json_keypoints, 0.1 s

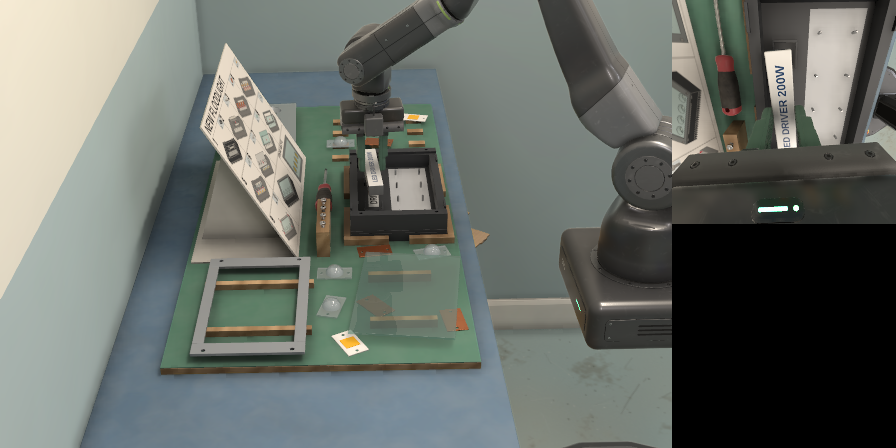R 497 -268 107, 0 -5 -100, -100 -8 0, 26. Base. Camera 533 1441 932, 2 -87 -49, -100 0 -3
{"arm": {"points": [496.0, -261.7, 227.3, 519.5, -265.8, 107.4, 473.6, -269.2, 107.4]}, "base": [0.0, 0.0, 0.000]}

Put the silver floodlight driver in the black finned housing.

{"arm": {"points": [495.0, -271.9, 221.8, 515.3, -278.7, 102.1, 475.3, -278.9, 102.0]}, "base": [0.1, 0.0, 0.000]}
